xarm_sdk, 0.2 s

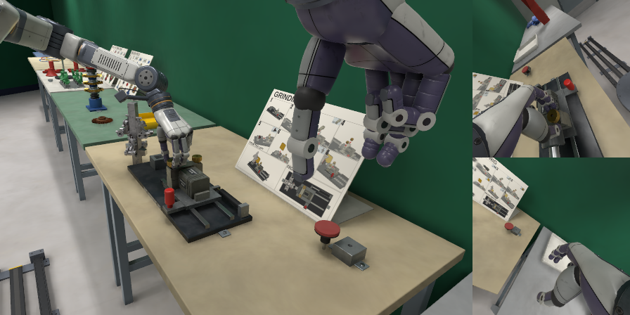R 500 -328 367, 0 0 -100, 98 17 0, 71, tips 15 4 124, 23 90 126, 6 90 125, -10 41 66, -22 39 59. L 438 274 119, -1 0 -100, -45 89 1, 30, tips 15 -24 125, 23 -69 125, 6 -69 125, -10 -40 65, -22 -39 58. Base. Camera 328 -535 466, 32 87 -38, 94 -33 4
right.set_servo_cartesian([500.2, -327.7, 366.7, 179.9, 0.0, 100.0])
right.set_gripper_position(627)
right.move_thumb(14.9, 3.8, 124.1)
right.move_index(23.4, 89.6, 125.6)
right.move_middle(6.4, 89.6, 125.4)
right.move_ring(-9.9, 40.7, 65.7)
right.move_little(-21.7, 39.5, 59.4)
left.set_servo_cartesian([438.2, 273.5, 119.1, 179.6, -0.7, -153.5])
left.set_gripper_position(267)
left.move_thumb(14.5, -24.2, 124.5)
left.move_index(23.4, -69.3, 125.4)
left.move_middle(6.4, -69.4, 125.2)
left.move_ring(-9.9, -40.0, 65.3)
left.move_little(-21.7, -39.1, 57.5)
base.move(0.0, 0.0, 0.0)

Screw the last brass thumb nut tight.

right.set_servo_cartesian([500.7, -328.0, 366.3, 180.0, 0.0, 100.0])
right.set_gripper_position(629)
right.move_thumb(14.8, 4.0, 124.2)
right.move_index(23.5, 89.4, 125.6)
right.move_middle(6.5, 89.5, 125.4)
right.move_ring(-9.9, 40.8, 65.3)
right.move_little(-21.5, 39.5, 59.4)
left.set_servo_cartesian([438.0, 272.1, 119.3, 179.9, -0.4, -136.5])
left.move_thumb(14.4, -24.7, 124.4)
left.move_index(23.3, -69.2, 125.4)
left.move_ring(-10.0, -40.6, 65.0)
left.move_little(-20.8, -39.1, 59.1)
base.move(0.0, -0.1, 0.0)
